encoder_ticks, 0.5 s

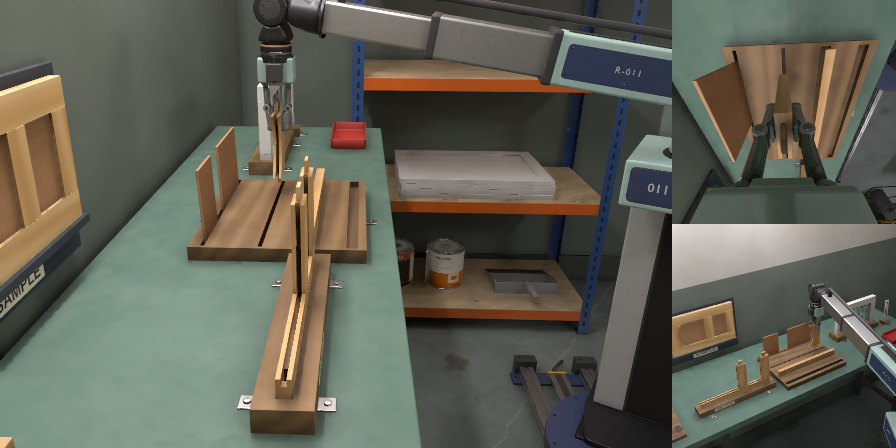R joints 69 98 195 184 0 -98 -100, 348 -777 147, 0 -1 -100, -51 86 0, 17. Torso joints 591. Base. Camera 1361 23 441, -78 -50 -38, -54 84 0
2832,3165,195,184,2045,933,912,17,591,0,0,2048

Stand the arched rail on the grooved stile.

2826,3169,195,184,2045,929,941,0,591,0,0,2048
